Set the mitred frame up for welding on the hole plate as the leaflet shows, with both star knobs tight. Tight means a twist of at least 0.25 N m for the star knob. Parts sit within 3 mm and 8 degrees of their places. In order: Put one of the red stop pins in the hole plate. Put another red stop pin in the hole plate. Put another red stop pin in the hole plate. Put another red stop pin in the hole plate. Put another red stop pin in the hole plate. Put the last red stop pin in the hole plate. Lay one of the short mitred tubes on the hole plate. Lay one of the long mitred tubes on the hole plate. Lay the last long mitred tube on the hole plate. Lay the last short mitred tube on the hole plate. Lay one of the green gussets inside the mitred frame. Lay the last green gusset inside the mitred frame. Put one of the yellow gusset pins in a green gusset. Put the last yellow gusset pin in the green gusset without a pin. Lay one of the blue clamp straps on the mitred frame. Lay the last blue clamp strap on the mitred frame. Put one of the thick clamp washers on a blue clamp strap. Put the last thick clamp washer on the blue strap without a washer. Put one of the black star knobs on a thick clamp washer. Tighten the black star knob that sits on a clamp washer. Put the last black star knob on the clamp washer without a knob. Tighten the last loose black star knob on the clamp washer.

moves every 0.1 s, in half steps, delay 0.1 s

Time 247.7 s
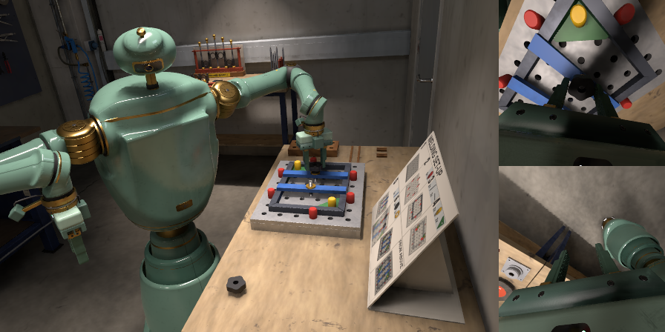C525 R391629428500600500440500580050e321586442 L543646548500600500598500520046e533581619

L502498500500544498500
L500498500500534498500
L500498500500518500500
hold
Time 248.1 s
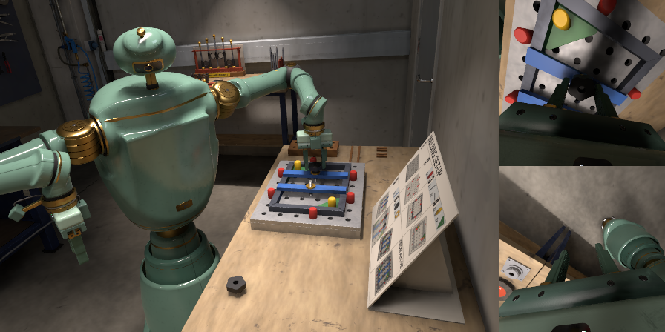C525 R391629428500600500440500580050e321586442 L543646548500600500600500496046e533581619

hold
L500498500498506500514
L500498500498506500512
L500498500500504500500
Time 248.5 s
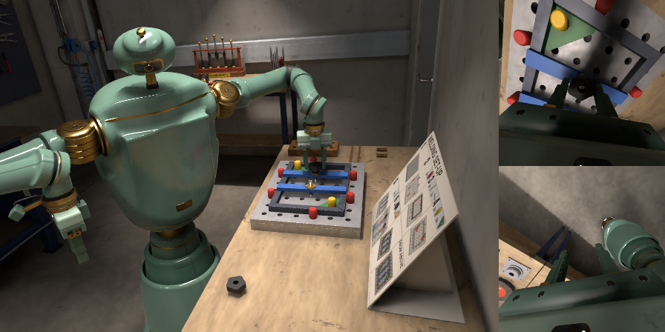C525 R391629428500600500440500580050e321586442 L543646548500600500600500493058e533581619

hold
L500494498
L497474494500498500500
L489458482500492500500
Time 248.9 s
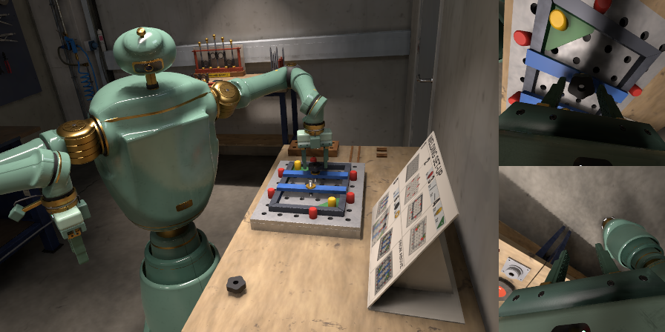C525 R392629429500600500440500580050e321586442 L543643548500600500600500493058e533581619

L467466447500476500500
L445486410500458500510e550576413
L435500391500450500500e553580380
L433504387502448498500e546560365
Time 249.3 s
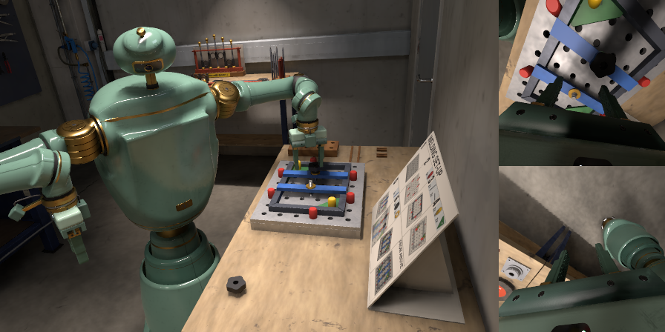C525 R392629429500600500440500580050e321586442 L534639534499600499599501515068e539590609

L433508389500448498500e531544359
L433508389500448500500
L431508390500448500500
L431508388498448500500
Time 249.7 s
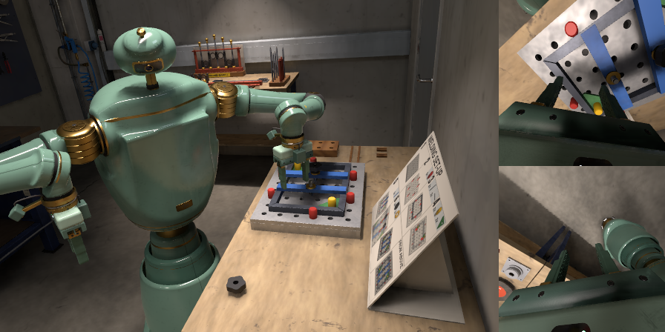C525 R392629429500600500440500580050e321586442 L520641510500600501586500551068e546600579

L431510390498446500500
L431510390498446500500
L433508389498448500500
L433508387496448501500
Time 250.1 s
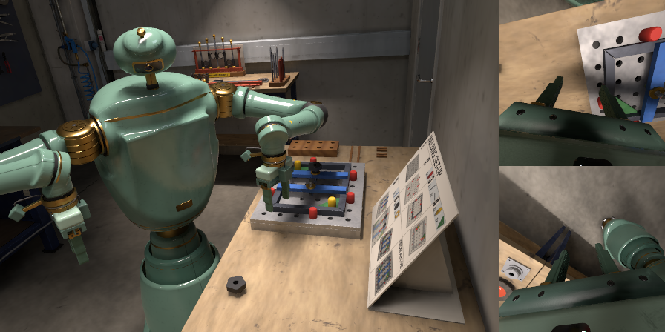C525 R392629428500600500440500580050e321586442 L504643483500600501557499582068e540599543

L433510389496448501500e440500392
L433510389498446500500e430500396
L431510388498446500500
L433510389496448501500
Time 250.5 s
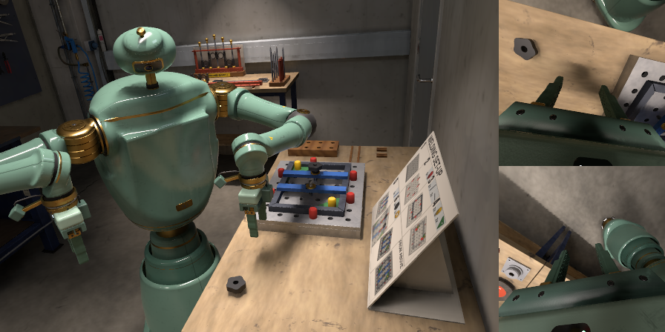C525 R391629428500600500440500580050e321586442 L489645459500600501521498598068e525598520

L433510387496448501500
L438516397496450501500
L449524415496460501500
L466528443496472501500
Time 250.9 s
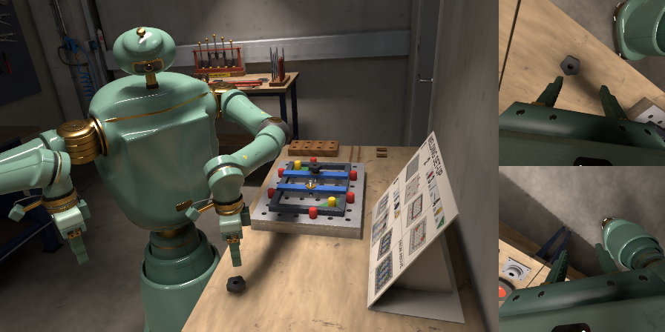C525 R391629428500600500440500580050e321586442 L477648439500600501489499599068e508596506

L485526472496486501500
L497522492
L502514500
hold
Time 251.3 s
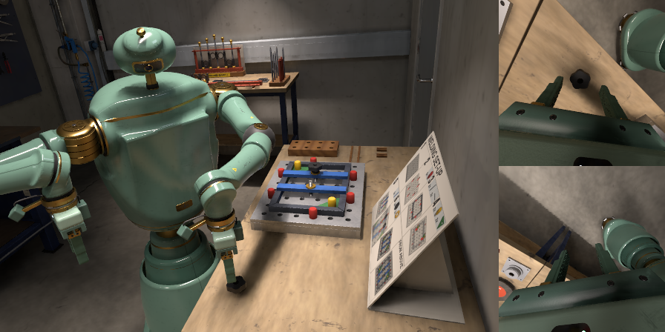C525 R392629428500600500440500580050e321586442 L474653434500600501481500598068e498598501

hold
hold
hold
L509504503500504500500
L517514503500510500500
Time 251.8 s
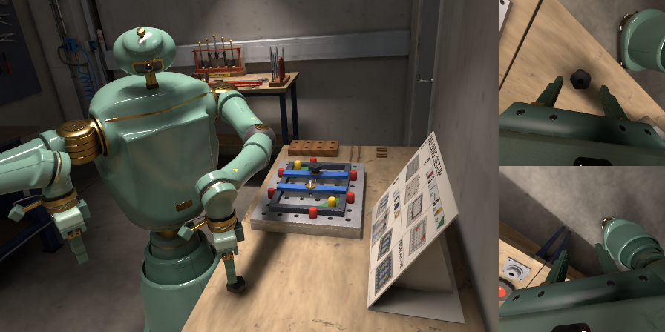C525 R391629428500600500440500580050e321586442 L474653433500600500481500598068e498598501

L512540502
L506560501498504500500
L500550500
L500528500500502500500
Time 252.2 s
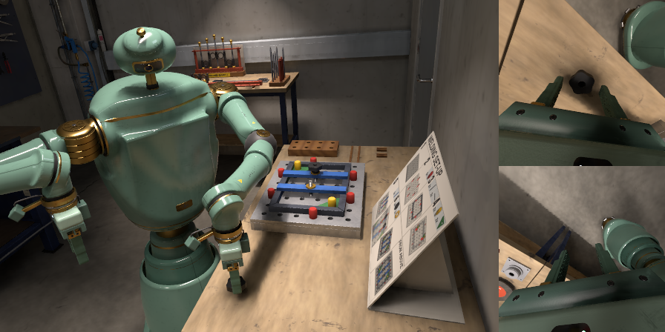C525 R391629428500600500440500580050e321586442 L477663434500600500486500599068e498603503

L500512502
hold
hold
L500498500500500500470
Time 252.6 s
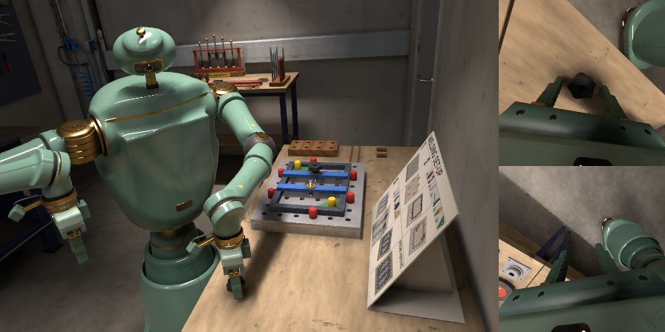C525 R391629428500600500440500580050e321586442 L477665434500600500486500599068e497605503

hold
hold
hold
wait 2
L501476506500496500500
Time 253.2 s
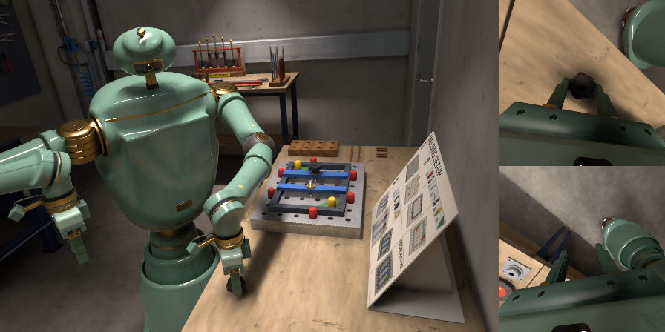C525 R391629428500600500440500580050e321586442 L477665434500600500486500599047e497605503

L509454515500488500500
L530446544500464500500
L549452575500440502500
L562460595500424502500
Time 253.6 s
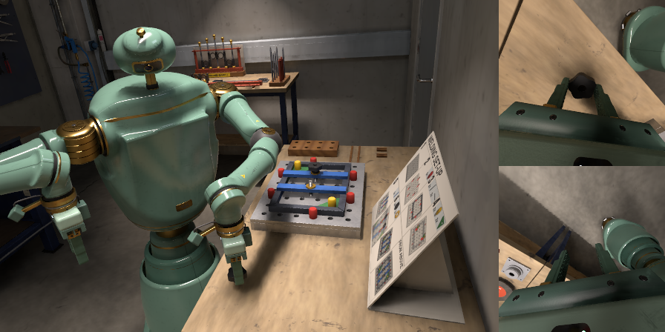C525 R391629428500600500440500580050e321586442 L481656440500600499468501595047e511601509

L568466604502416502500
L566470607504414501500
L567472609504414501500
L568472606502414502500
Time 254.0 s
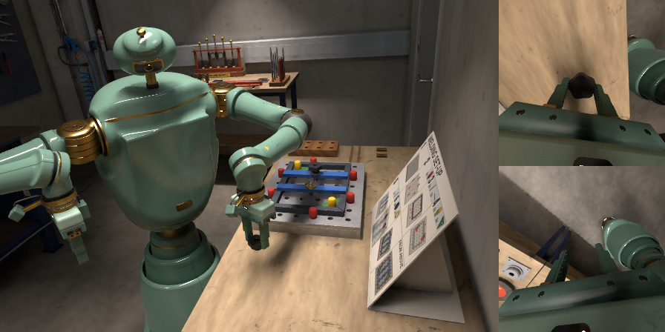C525 R391629428500600500440500580050e321586442 L495649461500600498420501559047e532592527

L568470606502414502500
L568470606502414502500
L566470605502414502500
L566470605502412502500
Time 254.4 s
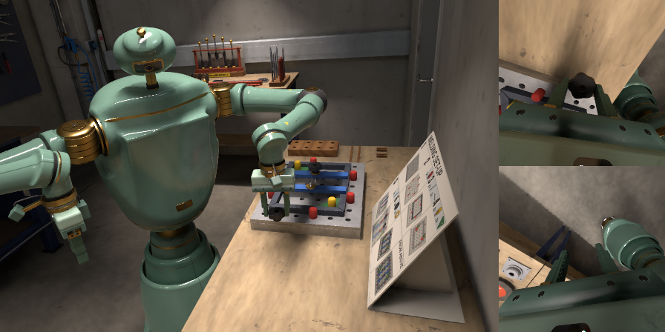C525 R392629428500600500440500580050e321586442 L507644481500600498400501508047e542585544

L568470604502414502500
L568470606502414502500
L566470607502414502500
L568474602502414500500
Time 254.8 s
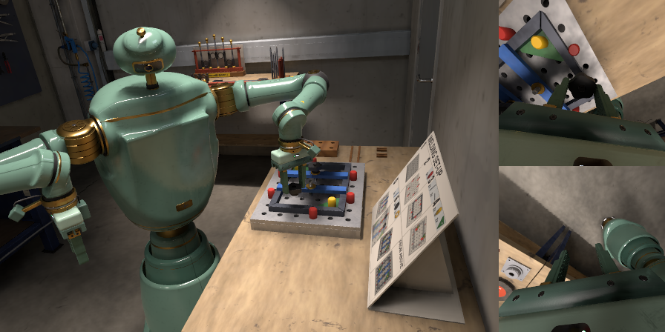C525 R392629428500600500440500580050e321586442 L523637505500600499420499441047e547578578

L565482597502418500500
L547508573502440500500
L525530542502464500500
L511534518502484500500
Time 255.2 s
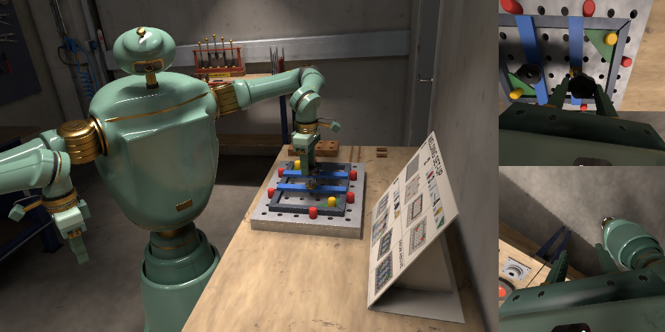C525 R391629429500600500440500580050e321586442 L535636523500600499458499409047e544580595

L503522506
L500510502
hold
hold
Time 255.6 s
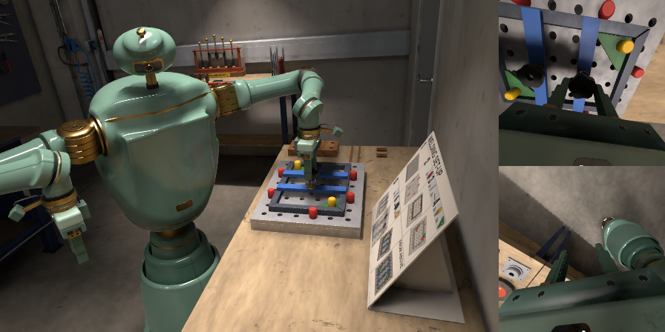C525 R391629428500600500440500580050e321586442 L536641524500600500462500407047e544581596

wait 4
L500500500
L498502498
L498506498
L498508500
L500508500
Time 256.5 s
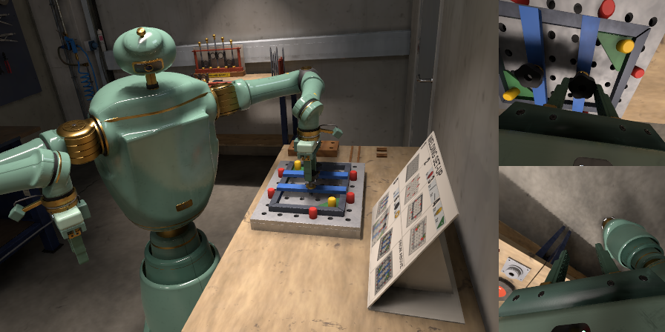C525 R392629428500600500440500580050e321586442 L536641524500600500462500407047e544581596

L500510500
L500512500
L500512500
hold
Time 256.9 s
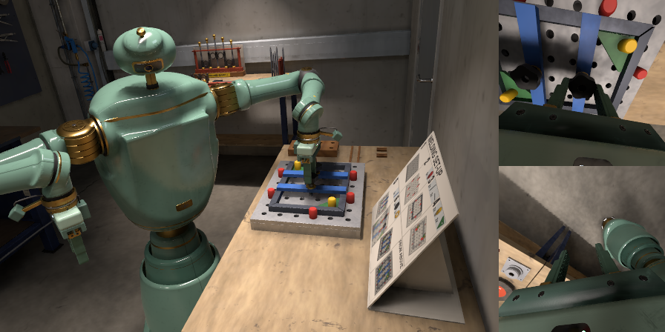C525 R391629428500600500440500580050e321586442 L535644524500600500462500407047e544582595

L500498500
hold
hold
hold
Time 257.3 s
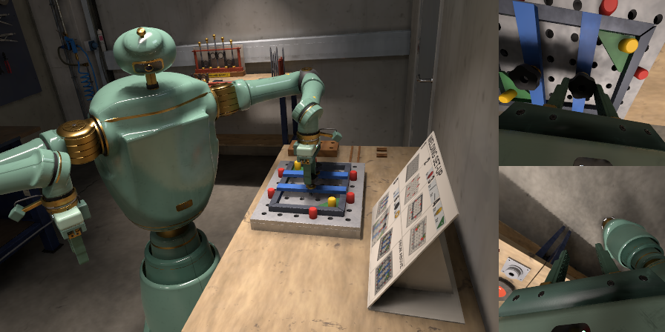C525 R392629428500600500440500580050e321586442 L535644524500600500462500407047e544582595

hold
hold
L502500500500548500500
L502500500500596500500
L502500500500616500500
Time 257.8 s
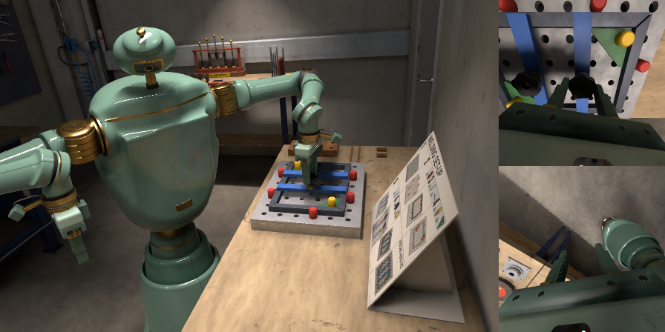C525 R391629429500600500440500580050e321586442 L535644524500600500442500419047e544582595

L502500500500616500500
L502500498500616500500
L502500498500618500500
L502500498500618500500
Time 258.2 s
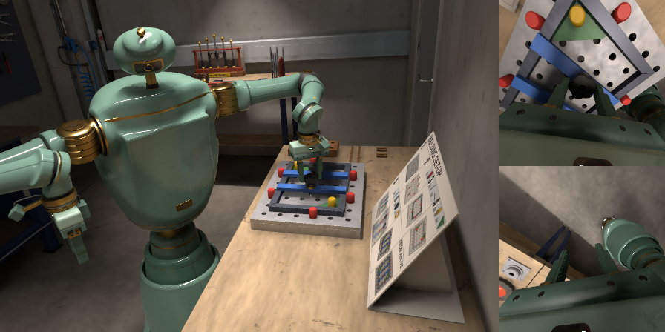C525 R391629429500600500440500580050e321586442 L535644524500600500400500503047e544585595

L500500498502616500500
L500500498502616500500e501498496
L500500498500618502500
L500500498500616502500
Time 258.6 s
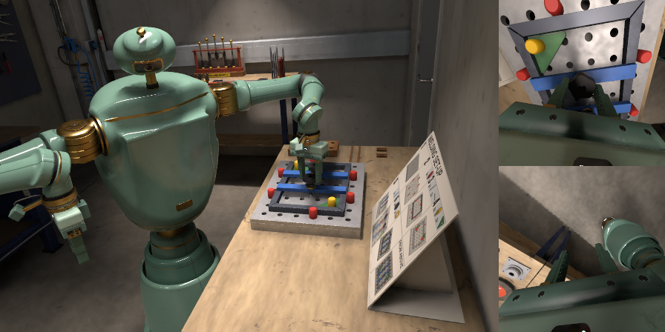C525 R392629429500600500440500580050e321586442 L536644524501600500429500570047e545585595

L498500498500618502500
L498500498502618502500
L498498498502618502500
L498498498502616502500
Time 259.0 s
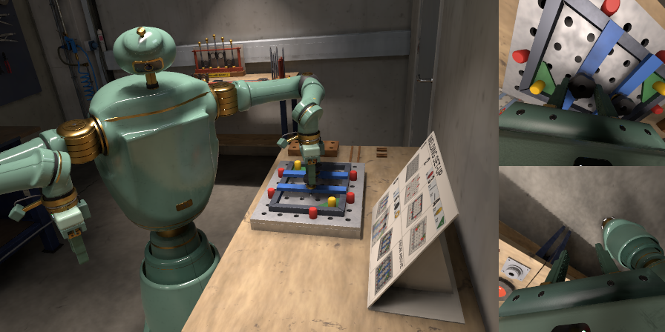C525 R392629429500600500440500580050e321586442 L536644524501600500518500598047e544587595

L498498498502618500500
L498498500502618500500
L498498500502618500500e501498496
L498498500502616500500
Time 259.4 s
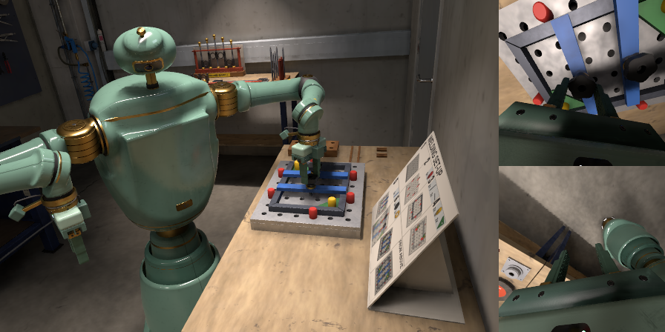C525 R392629429500600500440500580050e321586442 L536644524500600499581500558047e544588596

L498498500502616500500
L498498500500616500500
L498498500500614500500
L498498500500592500500
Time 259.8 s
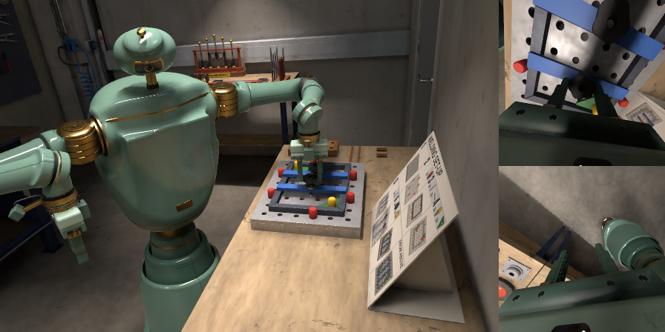C525 R392629428500600500440500580050e321586442 L535644524500600500594500466047e544589596

L500498500500566500500
L500498500500536500500
hold
hold
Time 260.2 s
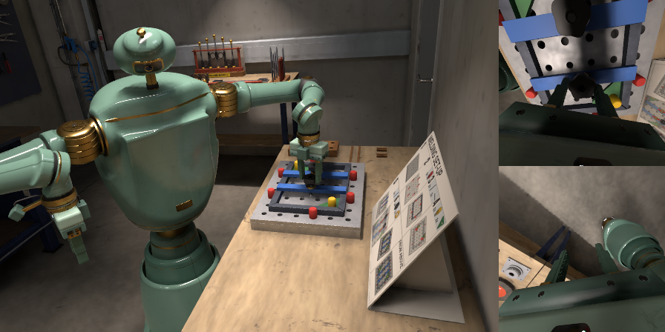C525 R391629429500600500440500580050e321586442 L535644524500600500579500439047e544590596

L500498500500500500514
L500498500500500500511
hold
hold
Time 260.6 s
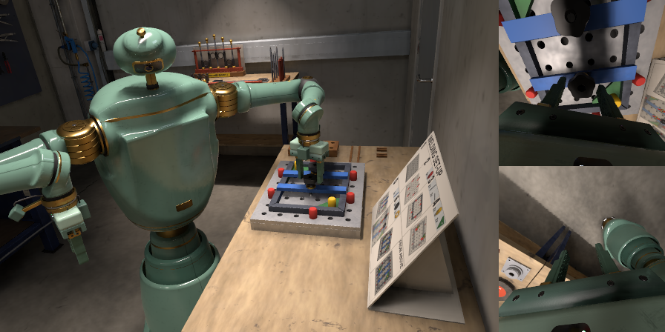C525 R391629428500600500440500580050e321586442 L535644524500600500579500439058e544590596

L498500502500492500500
L500500502500454500500
L500500502500410500500
L500500500500390498500
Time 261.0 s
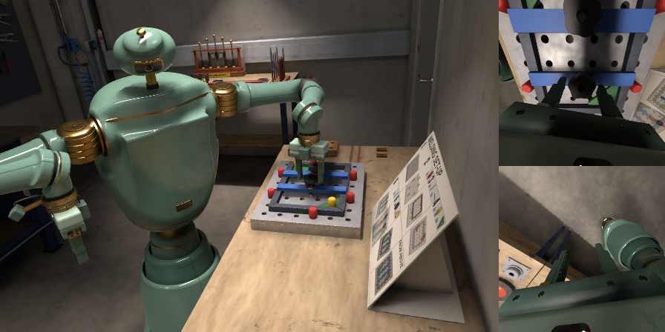C525 R391629428500600500440500580050e321586442 L535644524500600500595500469058e544590596

L500500500500388498500
L500502500500386500500e501486496
L500500500500384500500
L500500500500386500500
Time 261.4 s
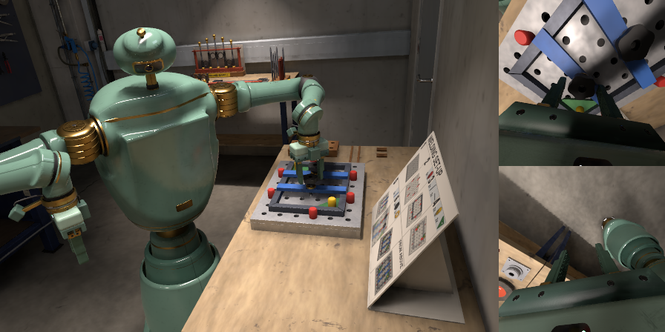C525 R391629428500600500440500580050e321586442 L536645524500600500591500542058e545588595

L500500502500388500500
L500500502500388500500
L500498500500388500500
L500498500500386498500
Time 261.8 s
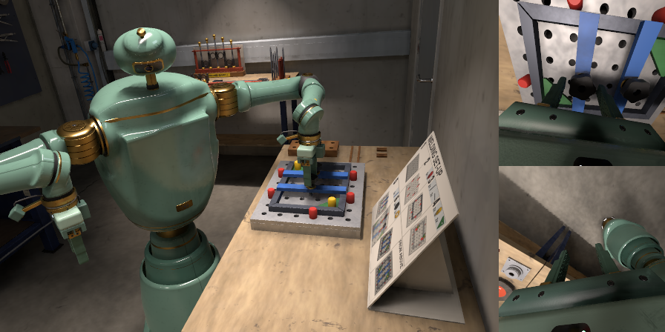C525 R392629428500600500440500580050e321586442 L536645524500600500529500596058e545587595

L500500500500386498500
L500500500500388500500
L500498502500388500500
L498498502500388500500
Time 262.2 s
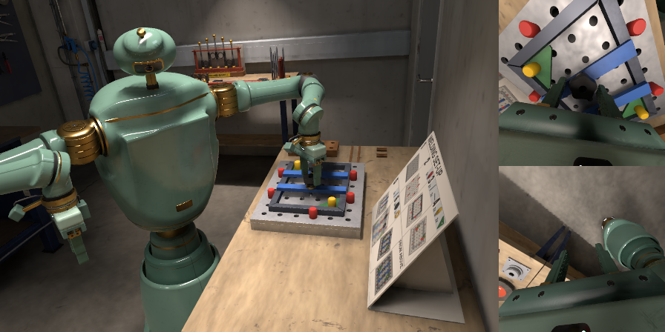C525 R391629428500600500440500580050e321586442 L536645524500600500448500585058e545586595

L498500500500386500500e500488502
L500500500500386500500
L500498500500386498500
L498500500500388500500
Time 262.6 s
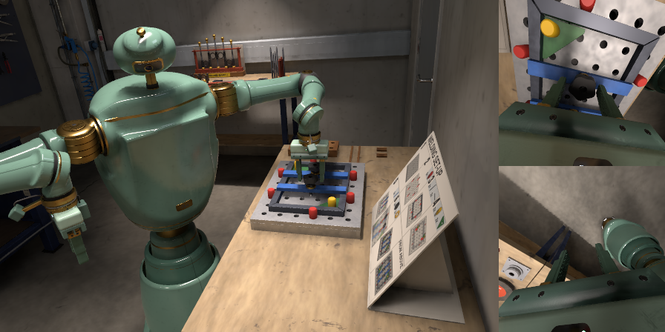C525 R391629428500600500440500580050e321586442 L536645524500600500400500506058e545584595

L498500500500386500500
L500498502500388500500
L500498502500386500500
L500498500500386500500
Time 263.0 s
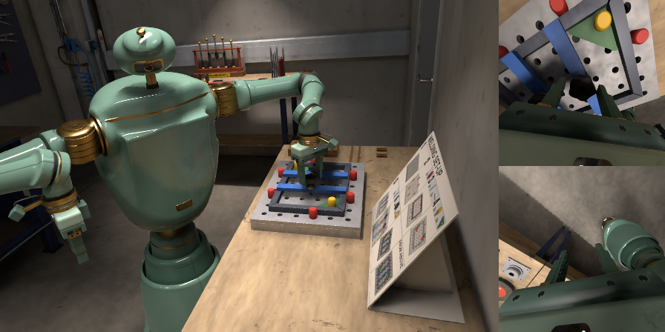C525 R391629428500600500440500580050e321586442 L536645524500600500429500430058e545584595

L500500500500390498500
L498500500500410498500
L498498500498434500480e500490498
L500498500498464500500
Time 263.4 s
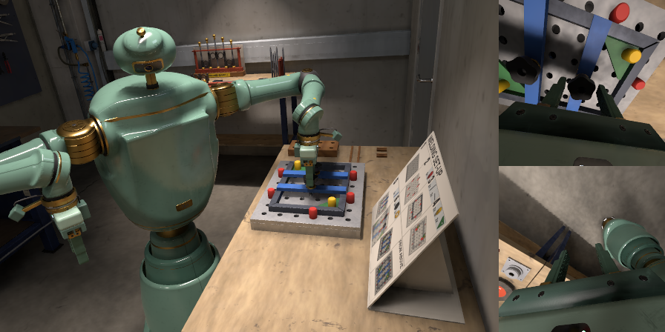C525 R391629428500600500440500580050e321586442 L536645524500600500484500401057e545583595

L500498500
hold
L500498500500508500500
L500498500500548500500
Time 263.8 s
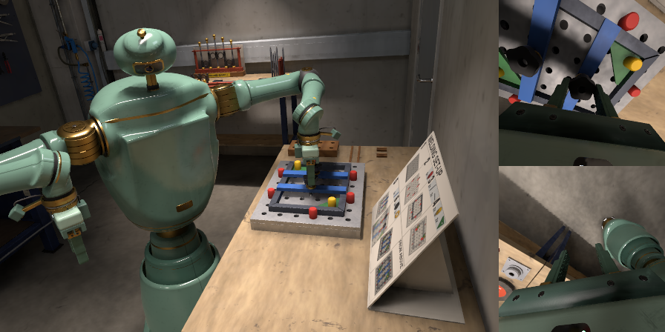C525 R391629428500600500440500580050e321586442 L536645524500600500493500400046e545582595

L500498500500590500500
L500500500500606500500
L500500500500612500500
L500498500500610502500
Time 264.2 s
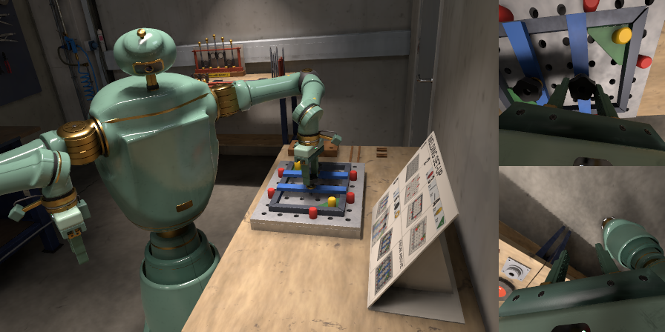C525 R391629428500600500440500580050e321586442 L536645524501600500427500431046e545584595

L500498500500612502500
L500498500500612500500
L500498502500612500500
L502498502500610500500e498498502
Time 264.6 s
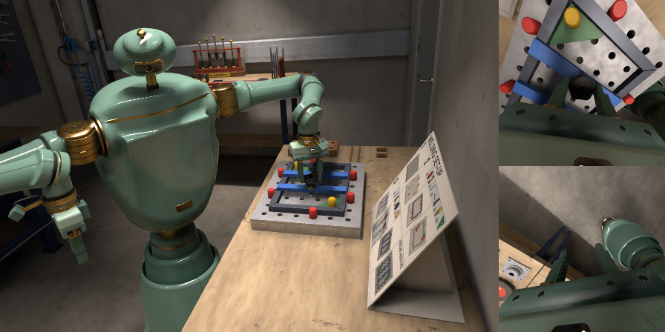C525 R391629428500600500440500580050e321586442 L535645524500600500400500508046e545585595

L502498502502612500500
L502498502502612500500
L502498502502612500500
L502498502502612500500
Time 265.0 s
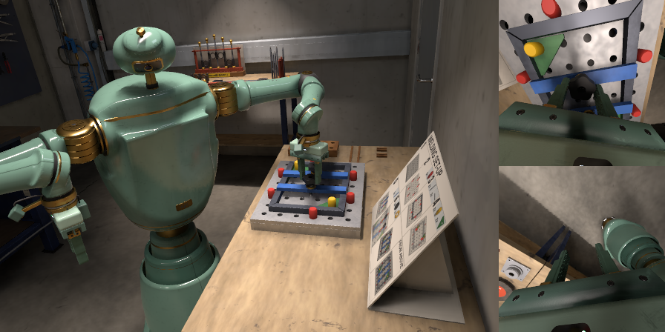C525 R391629428500600500440500580050e321586442 L535645524500600499438501579046e544586596

L502498500502612500500
L504498499502612500500
L504498499502612500500
L504498499502612500500
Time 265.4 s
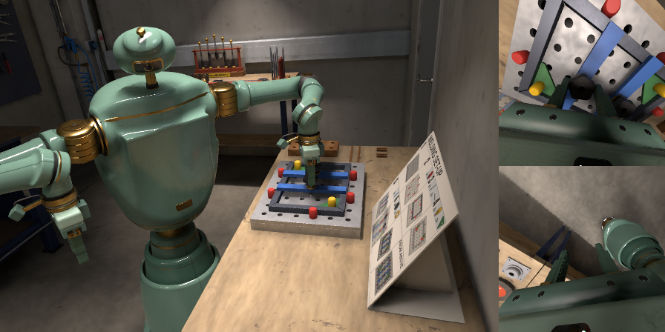C525 R391629429500600500440500580050e321586442 L535645524500600499507501600046e544587596

L504498499502612500500e501498496
L504498499502612500500
L504498497502612498500
L504498497500612498500
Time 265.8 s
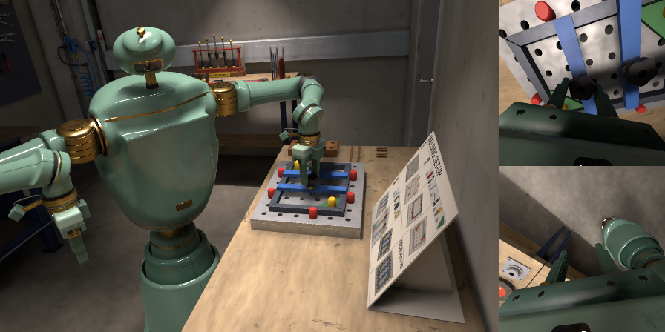C525 R391629429500600500440500580050e321586442 L535645524500600500585501553046e544588596

L502498498500612498500
L502498498500612498500
L502498498500608500500
L502498498500588500500
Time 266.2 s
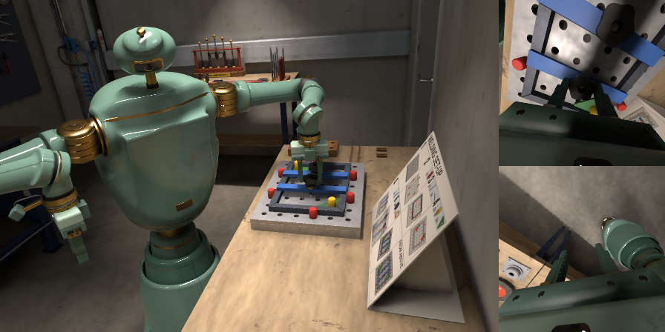C525 R392629429500600500440500580050e321586442 L535645524500600500599500483046e544589596

L502498498500564498500
L502498498500536498500
hold
hold
